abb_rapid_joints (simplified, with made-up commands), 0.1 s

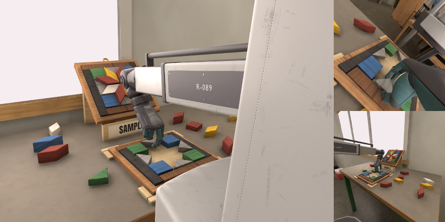R joints -8 80 154 -8 -109 168, 594 37 879, 13 1 -99, -93 -34 -12, 29, tips 15 22 122, 25 68 123, 6 66 123, -8 28 65, -17 31 57. Torso joints 703. Base. Camera -146 326 1281, 85 -39 -34, -40 -91 5
MoveAbsJ [-7.9,79.8,153.7,-7.9,-108.7,167.9], v10, fine, tool0;
g_MoveTo 29.4;
Set_thumb [15.0,22.5,121.6];
Set_index [24.7,68.0,123.2];
Set_middle [6.4,65.8,122.8];
Set_ring [-8.1,28.4,64.6];
Set_little [-17.1,31.1,56.5];
Set_torso [703.1];
Set_base [0.0,0.0,0.0];

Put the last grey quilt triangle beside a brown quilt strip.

g_MoveTo 30.5;
Set_thumb [15.0,21.8,121.8];
Set_index [24.6,68.5,123.1];
Set_middle [6.4,66.8,122.8];
Set_ring [-7.6,28.4,64.0];
Set_little [-16.6,31.1,57.1];
Set_base [0.0,0.1,0.0];
